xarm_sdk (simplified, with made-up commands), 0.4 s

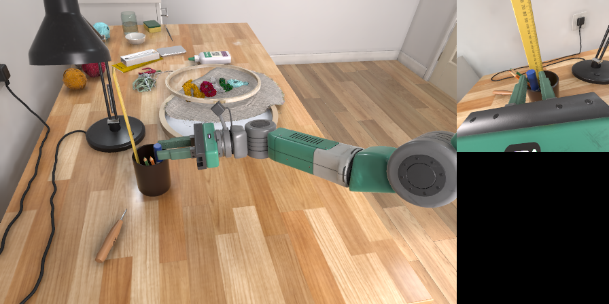R 555 -396 125, 99 -6 -8, -6 -100 1, 25. Camera 526 176 585, -16 -75 -64, -98 18 4
arm.set_servo_cartesian([555.4, -396.0, 124.6, 174.5, -85.1, 2.3])
arm.set_gripper_position(197)

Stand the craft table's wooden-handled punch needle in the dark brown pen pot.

arm.set_servo_cartesian([528.2, -367.8, 149.8, 173.7, -77.6, 9.3])
